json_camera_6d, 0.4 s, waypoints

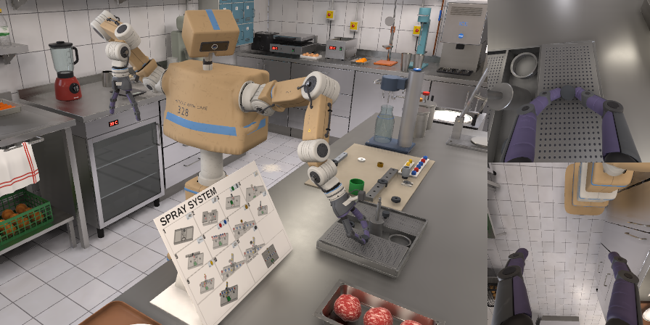R -457 -187 1629, -1 92 40, 83 23 -51, 126, tips 0 -74 146, 0 74 147. L 361 226 1277, 53 84 3, -57 39 -72, 17, tips 0 16 145, 0 -18 146. Base. Camera 774, 1 -92 -40
{"right": {"position": [-0.457, -0.187, 1.629], "rotation": [0.562, -0.327, 0.760, 0.827, 0.234, -0.512], "gripper": 0.126, "thumb": [0.000, -0.074, 0.146], "index": [0.000, 0.074, 0.147]}, "left": {"position": [0.361, 0.226, 1.277], "rotation": [0.621, -0.371, -0.691, -0.574, 0.385, -0.723], "gripper": 0.017, "thumb": [0.000, 0.016, 0.145], "index": [0.000, -0.018, 0.146]}, "base": [0.000, 0.000, 0.000]}

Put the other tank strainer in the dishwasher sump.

{"right": {"position": [-0.457, -0.187, 1.629], "rotation": [0.562, -0.326, 0.760, 0.827, 0.233, -0.512], "gripper": 0.126, "thumb": [0.000, -0.074, 0.146], "index": [0.000, 0.074, 0.147]}, "left": {"position": [0.361, 0.235, 1.283], "rotation": [0.623, -0.393, -0.676, -0.577, 0.353, -0.737], "gripper": 0.002, "thumb": [0.000, -0.009, 0.132], "index": [0.000, 0.020, 0.123]}, "base": [0.000, 0.000, 0.000]}
